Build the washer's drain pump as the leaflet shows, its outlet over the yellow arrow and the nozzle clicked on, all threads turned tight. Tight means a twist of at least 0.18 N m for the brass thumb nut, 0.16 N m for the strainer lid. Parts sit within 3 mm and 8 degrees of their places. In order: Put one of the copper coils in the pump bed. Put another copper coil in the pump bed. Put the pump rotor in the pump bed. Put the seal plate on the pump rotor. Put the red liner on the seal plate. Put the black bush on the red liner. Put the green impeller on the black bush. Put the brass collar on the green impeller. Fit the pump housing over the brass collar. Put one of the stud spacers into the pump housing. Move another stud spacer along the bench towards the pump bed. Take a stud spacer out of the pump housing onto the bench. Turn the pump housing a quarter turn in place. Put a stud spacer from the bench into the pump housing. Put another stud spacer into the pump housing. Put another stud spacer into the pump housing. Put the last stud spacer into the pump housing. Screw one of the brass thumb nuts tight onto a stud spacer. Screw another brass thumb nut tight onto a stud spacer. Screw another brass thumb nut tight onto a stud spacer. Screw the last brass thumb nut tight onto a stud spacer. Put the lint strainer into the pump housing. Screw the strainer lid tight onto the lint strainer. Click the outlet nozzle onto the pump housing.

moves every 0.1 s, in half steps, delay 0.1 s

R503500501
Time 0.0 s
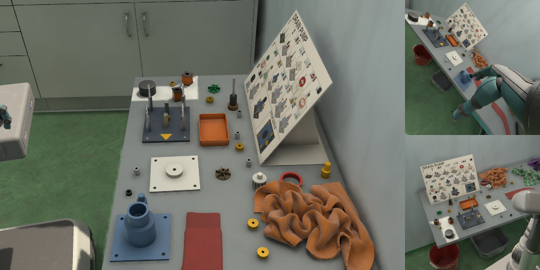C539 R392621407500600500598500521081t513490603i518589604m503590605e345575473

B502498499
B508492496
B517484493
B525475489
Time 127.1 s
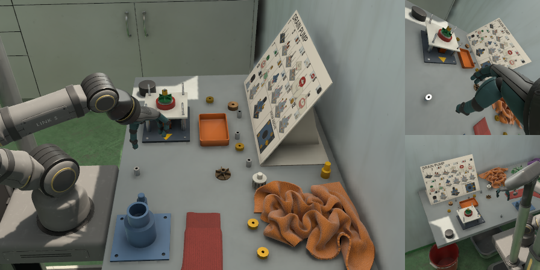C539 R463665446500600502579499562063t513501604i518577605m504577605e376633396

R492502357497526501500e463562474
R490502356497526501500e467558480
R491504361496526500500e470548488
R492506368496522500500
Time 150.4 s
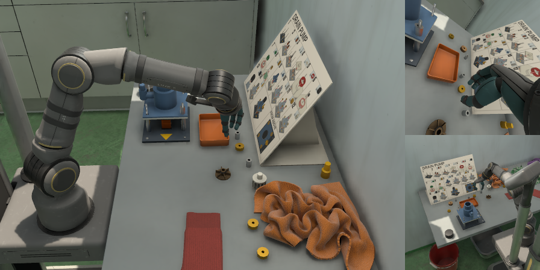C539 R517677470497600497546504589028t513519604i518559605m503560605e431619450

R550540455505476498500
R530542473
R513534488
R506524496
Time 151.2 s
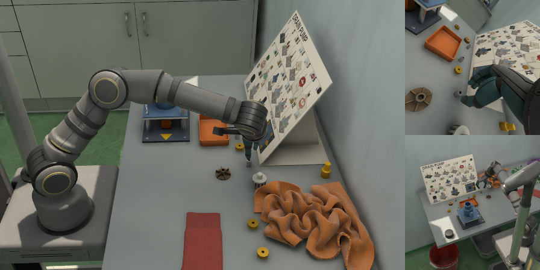C539 R528687461499600500531500595028t513519604i518559605m503560605e447628449

hold
R500514500
R500528500
R499538502
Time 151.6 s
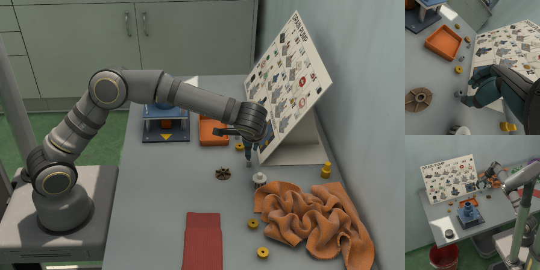C539 R528688461500600500531500595028t513519604i518559605m503560605e447628449

R499538502t500502500i499499500m500498500
R499536502t500508500i499493500m500492500
R500530500t500511500i500490500m500489500
Rt500502500i500500501m500499500
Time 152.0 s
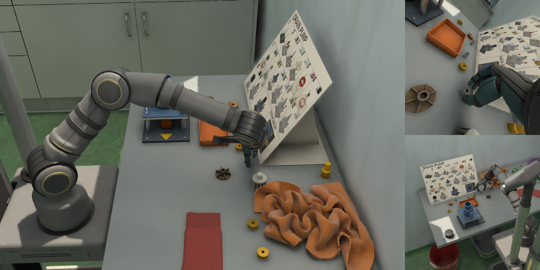C539 R528694462500600500531500595019t513523604i518555605m503555605e448629450

R499508497t500506498i500497499m500499499
Rt500503500i500496500m500497500
Rt500501500i500498500m500498500
Rt500504499i500497499m500498499
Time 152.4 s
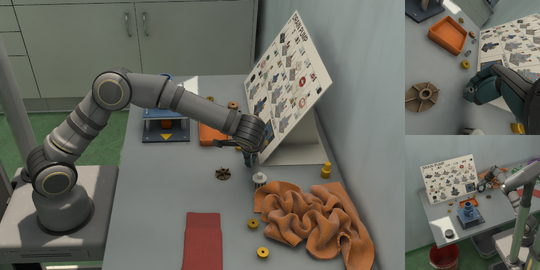C539 R528696462500600500531500595010t513529604i518551605m503551605e448630450

Rt501509497i499495498m500498499
Rt501508497
Rt501508497m500497499
Rt501507498i500495499
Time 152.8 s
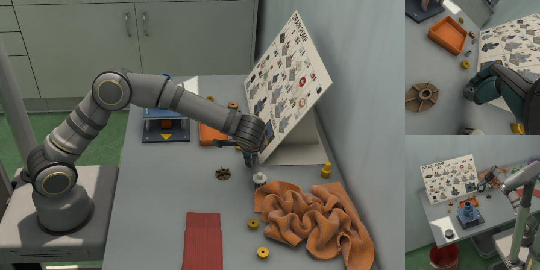C539 R528696462500600500531500595008t513530603i517550605m503551605e448630450

hold
R498490499501498498500i500494498
R496478500501496498500
R476464506500490500500e481484503
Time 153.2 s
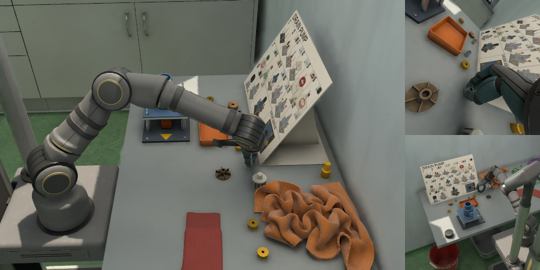C539 R527696462500600500531500595007t513530603i518550605m503550605e448630450

R449454514500482500500e462472504
R420448522500474500500
R396444530500470500500
R384444531499466502500
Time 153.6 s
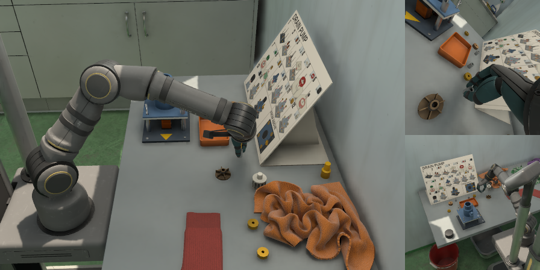C539 R519688464501600500520500598007t513530603i518550605m503550605e442625450

R376446535499464502500
R375446534499464502500
R374446536501466503500
R376446537501468503500
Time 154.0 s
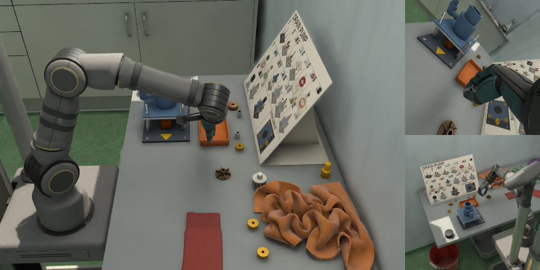C539 R498679470501600500500500600007t513530603i518550605m503550605e427616445

R379446540499468502500
R380446547499464502500t500508497m500497499
R384446553499460502500
R392448560499458502500
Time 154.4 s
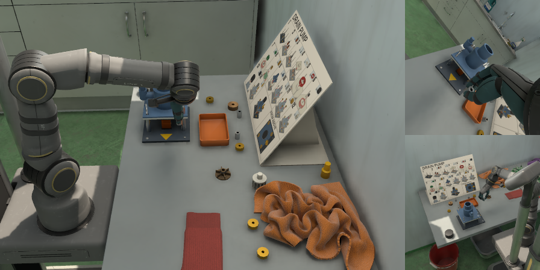C539 R478670478500600500481500598007t513530603i518550605m503550605e412612434

R407450566500456500500
R421460574500456500500
R432476579502458501500
R447498569501468503500
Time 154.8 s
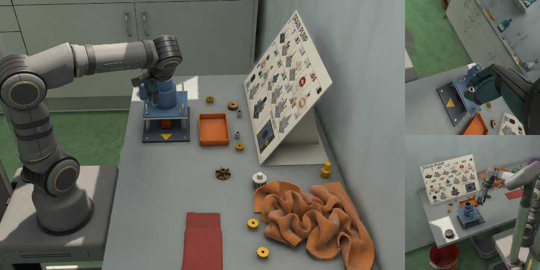C539 R462662489501600500457501590007t513530603i518550605m503550605e407612430

R466520549
R483530526
R494528510500498500500
R499520502
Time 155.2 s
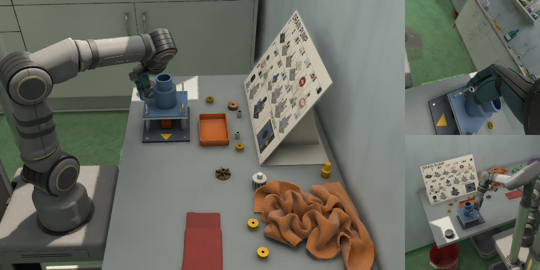C539 R456665497500600500447500585007t513530603i518550605m503550605e408612433

R500512500
R501506498
hold
hold
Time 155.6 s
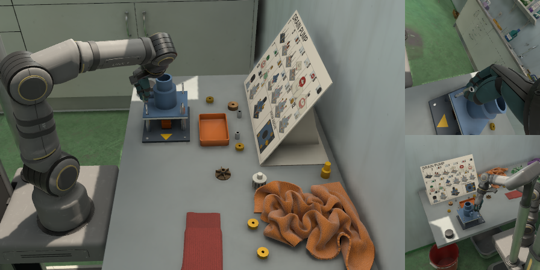C539 R456667498500600500447500585007t513530603i518550605m503550605e409612433

R503502497504500501500
R503506497505500504500
R503508497507500505500
R501508496507500505500
R501508496
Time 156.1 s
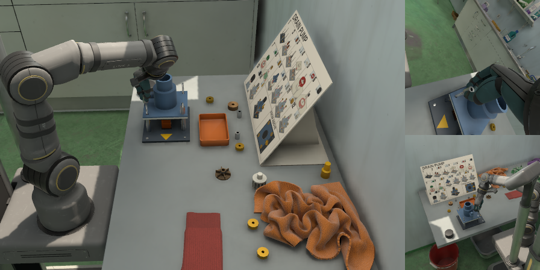C539 R456668498499600502447498585007t513530603i518550605m503550605e409612433

R501510496
R501514498
R503518499
R503524499
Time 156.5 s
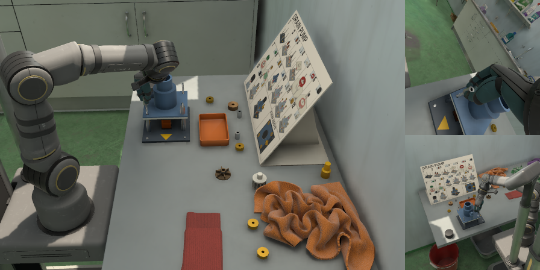C539 R456670497497600504447495585007t513531603i518550605m503550605e409612433

R502534501
R501538498
R501534498
R501528498
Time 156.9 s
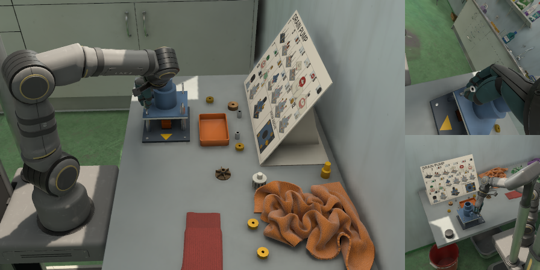C539 R456675498497600504447495585007t512531603i518550605m503550605e410612434

R501520498
R501512498
Rt501506498m501496498
hold
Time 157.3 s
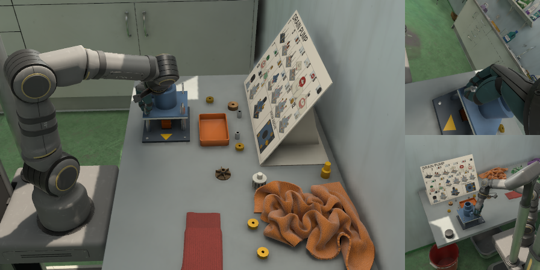C539 R456679497497600504447495585007t512531603i518550605m503550605e410612435

hold
hold
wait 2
R501498496
hold
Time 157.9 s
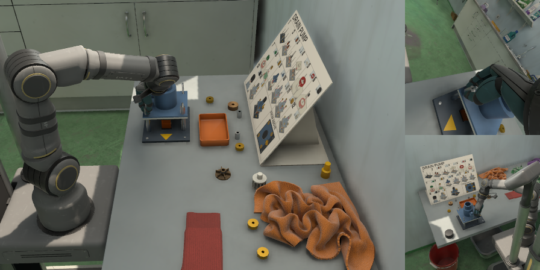C539 R456679498497600504447495585007t512531603i518550605m503550605e410612435

hold
R501488496
R501476496
R501464496
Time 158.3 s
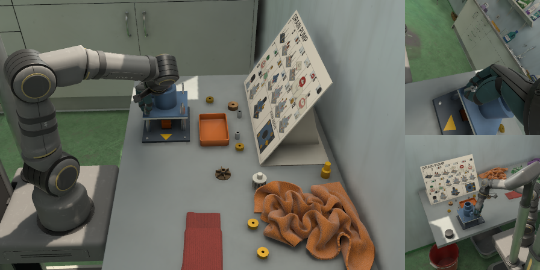C539 R456678497497600504447495585007t512531603i518550605m503551605e410612435

R501460496
R501460496
R501460496
R502458494t502506499i499494498m500495498
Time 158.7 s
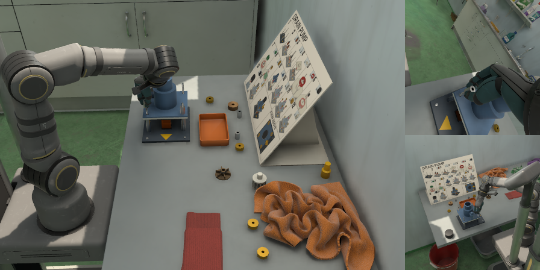C539 R456672497497600504447495585007t512531603i518550605m503551605e409612434

R503458493500502500500
R508468486500510500500
R512482475500518500500
R522504455500530500500e484500464
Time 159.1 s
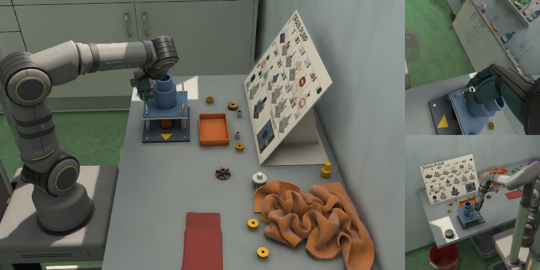C539 R456666496498600504449496586007t513530604i517549604m503549604e408612432

R531522439499538502500
R535538428500542500500
R538550425500544500500t501508497m501497499
R539554423500546500500
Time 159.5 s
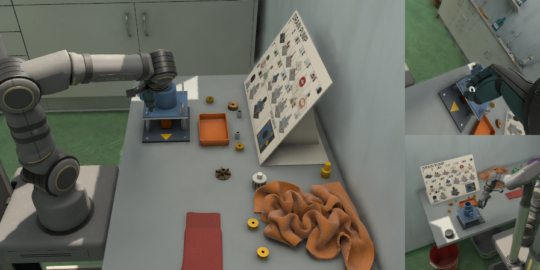C539 R461670486498600504469495595007t513530604i517549604m503549604e405612426

R539556423500546500500
R537560422500546500500
R536564426500544500500
R529564438500540500500
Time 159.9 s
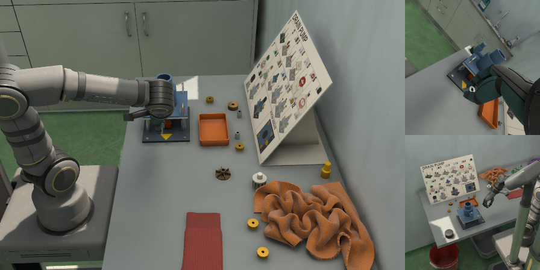C539 R468680473499600505495495600007t513530604i517549604m504550605e401613422

R523562453498532499500
R516556470498522499500
R510548480
R506536490
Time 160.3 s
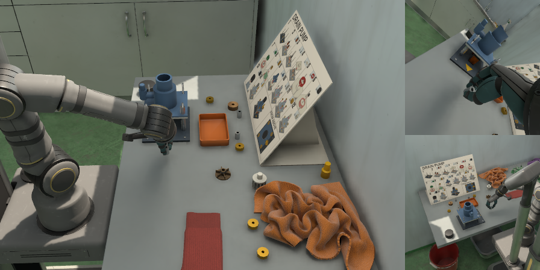C539 R471690466500600505513495599007t513530604i517549604m504550605e401613422

R503524497
R503516499
R500514500
R500514500
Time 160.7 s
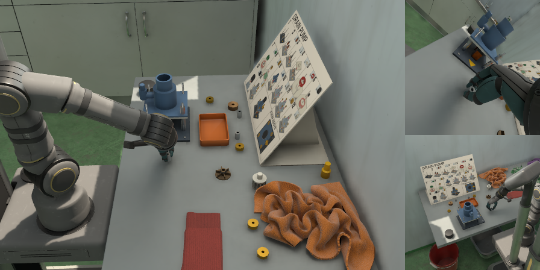C539 R472694465500600505514495599007t513530604i517549604m504550605e403612424

R500514500
hold
hold
Rt500508498i500496499
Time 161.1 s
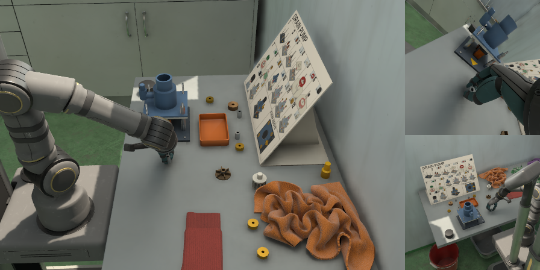C539 R472697465500600505514495599007t513530604i517549604m504550605e404612425

hold
hold
R501498498t500504499i500497499m500498499
R501496498t500499500i499500500m500499500
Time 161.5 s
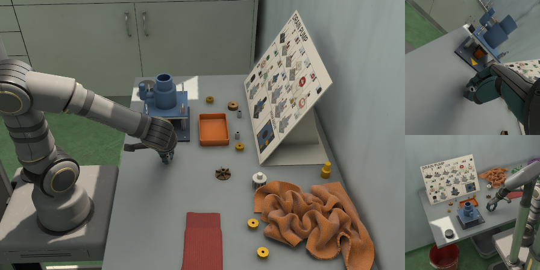C539 R472697465500600505514495599007t513530604i518550605m504550605e404612425

R501494498i500501500m500501500
R502490501t500498500i500502500m500502500
R502476501t500498500i500502500m500503500
R504456506t500497500i500503500m500503500
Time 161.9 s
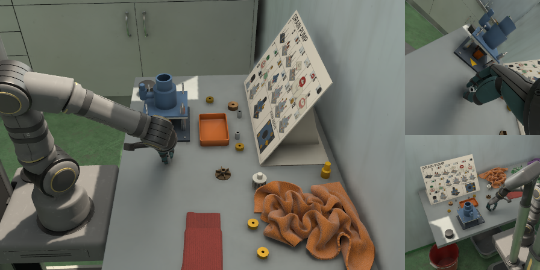C539 R472695465500600505514495599011t513528604i518552605m503552605e404612424

R507432520500504500500t500497500i500503500m500504500
R512416539500510500500m500502500
R522412565497520501500t500494500i500505500m500505500
R528418586497526501500i500505500
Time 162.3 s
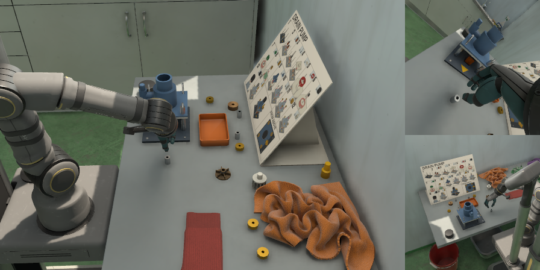C539 R473684469500600504517496598018t513525604i518555605m503555605e400613422

R533426601496530500500
R534434610497532501500t500498500
R533442608497530501500m500501500
R530454598499528502500
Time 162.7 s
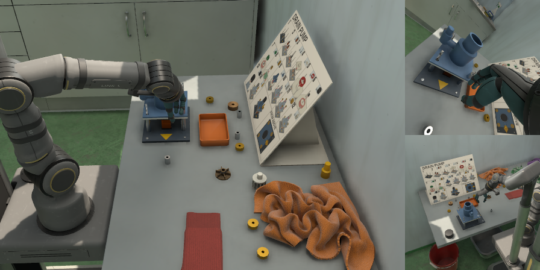C539 R478672486500600501534499594027t513520604i518559605m503559605e402612426

R522472573500522500500
R515490549500518500500
R507504524
R505510509
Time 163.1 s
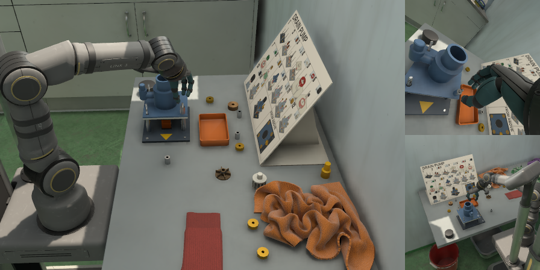C539 R482667498500600500546500589027t513520604i518559605m503560605e406612432

R502512501
R501510498
hold
hold
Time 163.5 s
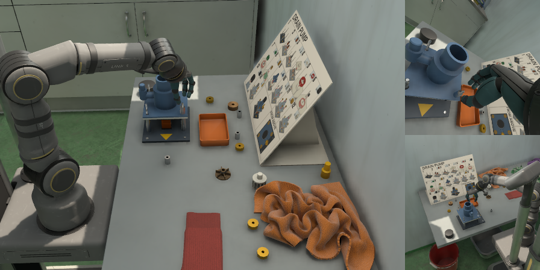C539 R482669499500600500547500588027t513520604i518559605m503560605e407612433

hold
R503514499
R503528499
R501538498
R501538498t500502500i500498500m500497500
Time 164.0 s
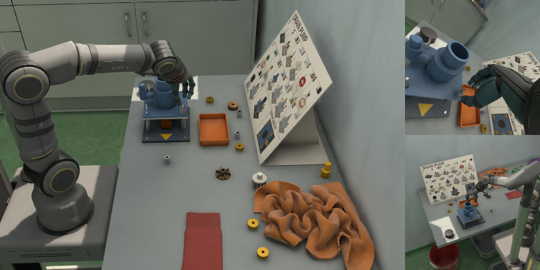C539 R482671499500600500547500588027t513520604i518559605m503560605e407612433

R501534498t500508500i500493500m500492500
R501528498t500505500i500495500m500496500
R501518498t500505499
Rt500500501i500499500m500498500
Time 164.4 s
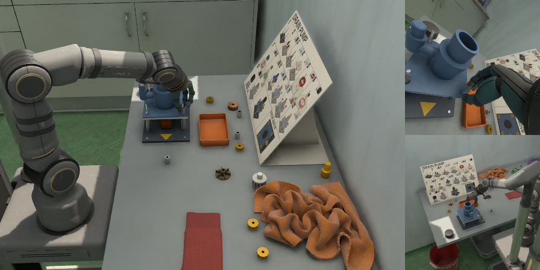C539 R482677499500600500547500588017t513525604i518554605m503554605e408612434

Rt500502500i500496500m500495500
R501500498t500503500
Rt500504500i500496500m500496500
R501500498t500502499i500499499m500500499
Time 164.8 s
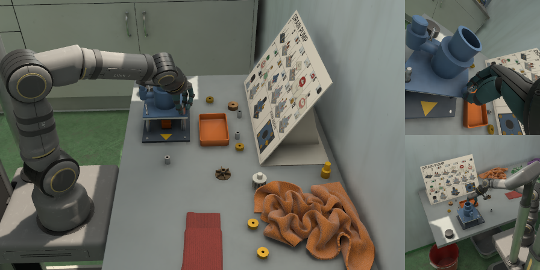C539 R482678499500600500547500588012t513527604i518552605m503551605e408612434

Rt501504498i500497498m500500499
Rt501503499i500498499
Rt500504499i500496499m500499500
hold
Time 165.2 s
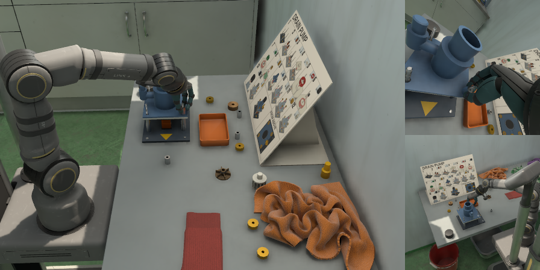C539 R482679499500600500547500588010t513528604i518552605m503550604e408612434

R501492498
R501482498
R501470498
R503464499t501504499
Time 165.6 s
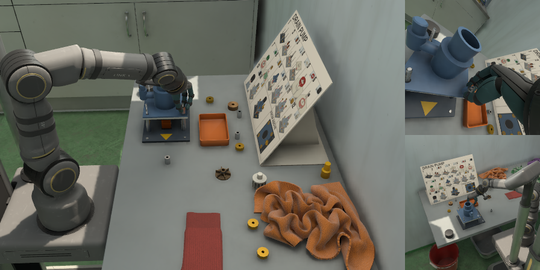C539 R482678499500600500547500588009t512528604i518552605m503549604e408612434

R501462498
R503460499
R501460498i499496499
R501458496t501505499
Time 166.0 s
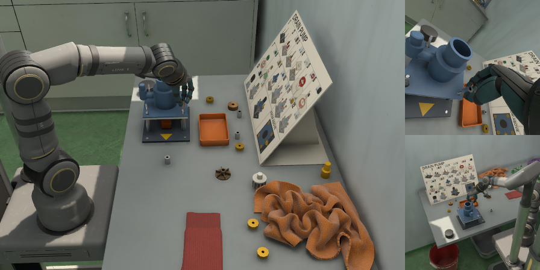C539 R482672499500600500547500588009t512529604i518552605m503549604e407612433

R502464490500506500500i499495499
R504474480500514500500m500499500
R507494462500526500500
R508514441500534500500
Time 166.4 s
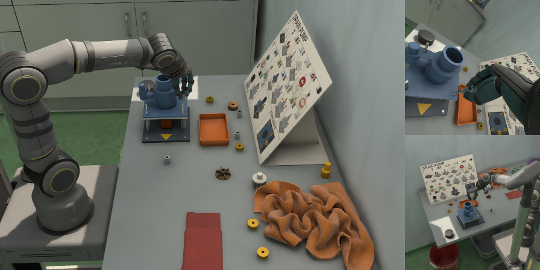C539 R482665498500600500549500587009t512529604i517552605m503549604e406612432

R511532425500540500500
R512544416500544500500t501503499i500496499
R512552415500544500500
R511556414500546500500
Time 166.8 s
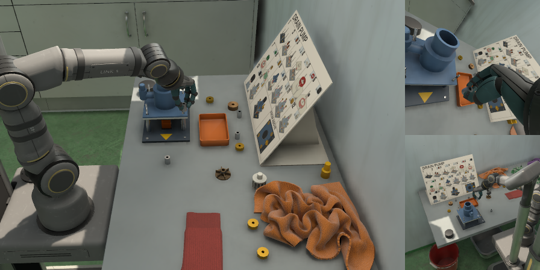C539 R484669487500600500567500574009t512529604i517552605m503548605e400612428

R510560416500544500500
R512562416500546500500
R511564425498542499500t501505499
R509562439498538499500i500495499
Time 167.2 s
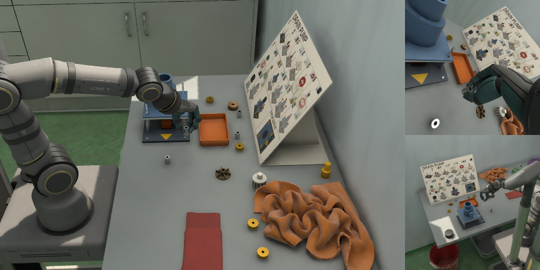C539 R485679472500600501584499554009t512528604i518551605m503548604e395613426

R506558457498528499500t501507499
R505554472i500494498
R504544484m500499500
R501532492i499493498m500498500
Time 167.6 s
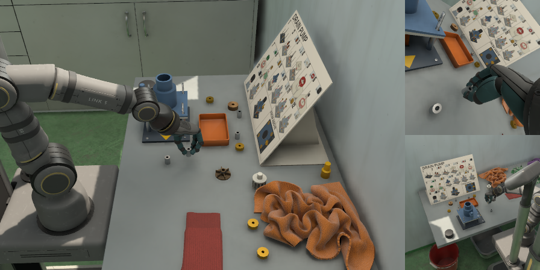C539 R487689464501600500593499538008t513529604i518551606m503548604e395613428

R501520498
R500516500
R502514501
R503514499
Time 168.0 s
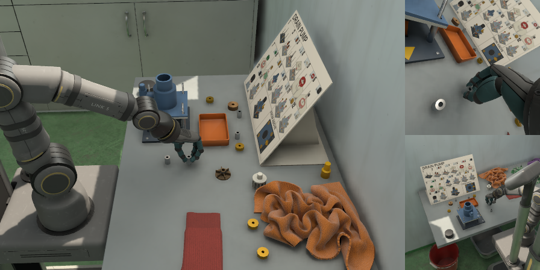C539 R487694463501600500593499538007t512529605i517551606m503547605e397612429

R501510498i500494498m500501500
Rt502506498i500495498
Rt502505498
Rt502506498m500499499
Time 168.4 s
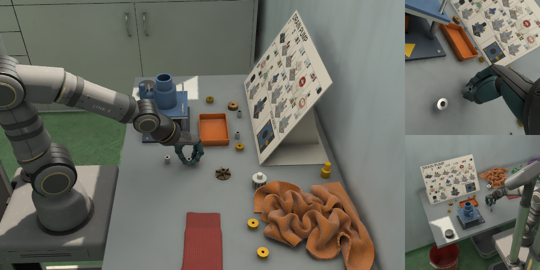C539 R487696463501600500593499538008t512529605i518551606m503548605e398612429

Rt501507498i500494498
Ri500493498
Rt501505499i500495499
R503498499t500502499i499498499
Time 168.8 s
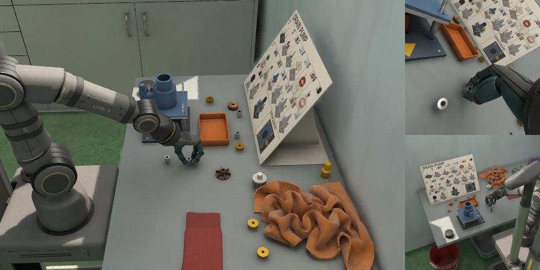C539 R487696463501600500593499538007t513529604i518551605m503547604e398612429

R503496499t500499500i499501500m500501500
R502494501t500499500i500501500m500502500
R500490500t500498500i500502500m500503500
R499476502t500497500i500503500m500503501
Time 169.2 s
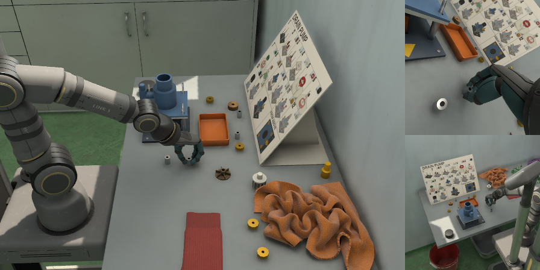C539 R487696463501600500593500538010t513528604i518553606m503548604e398612429

R497460507i500502500
R492440527501498503500t500493500i500507500m500509501
R484428545499494502500t500488500i500511500m500514500
R476420566500492500500t500484500i500515500m500518500e476506490
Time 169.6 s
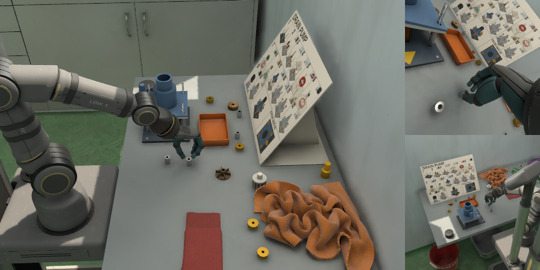C539 R486690465500600500593500538018t512524604i518556606m503553605e395613429

R470418581500492500500t500482500i500517500m500519500
R466420592502490501500t500486500m500514500
R464422596502490501500
R464422596500490500500
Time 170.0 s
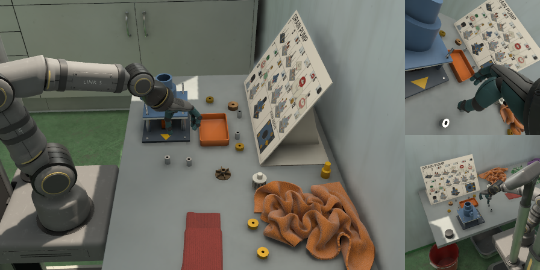C539 R481677477500600500591500542058t512504605i518575606m503575605e391613428

R464422596500490500500
R464422596500490500500
R467424594502490501500
R467430588502490501500
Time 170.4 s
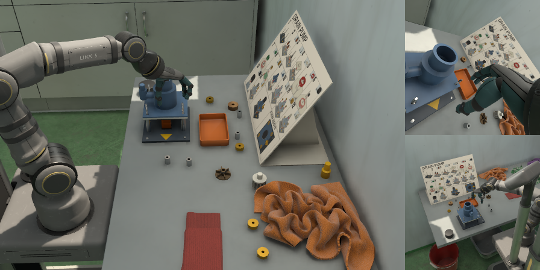C539 R475663494501600499588500547064t512501604i518577606m503577605e392613430

R470442581502492501500
R476462566502494501500
R483480549502494501500
R492496527
